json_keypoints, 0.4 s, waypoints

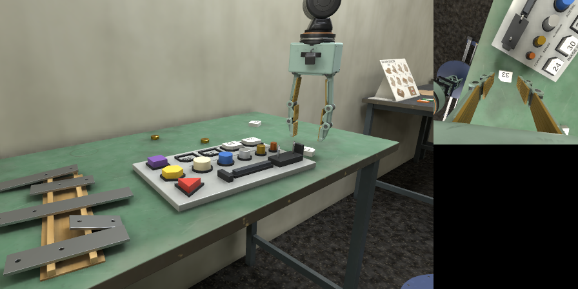R 456 -436 923, 1 -1 -100, 31 -95 1, 70. Base. Camera 1178 78 1153, -58 -76 -31, -80 61 0
{"arm": {"points": [455.0, -434.9, 1043.0, 441.9, -392.9, 922.6, 469.9, -478.5, 923.4]}, "base": [0.0, 0.0, 0.000]}

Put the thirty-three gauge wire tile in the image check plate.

{"arm": {"points": [454.7, -434.9, 1031.9, 440.9, -392.0, 911.9, 468.9, -477.7, 911.9]}, "base": [-0.1, 0.0, 0.000]}
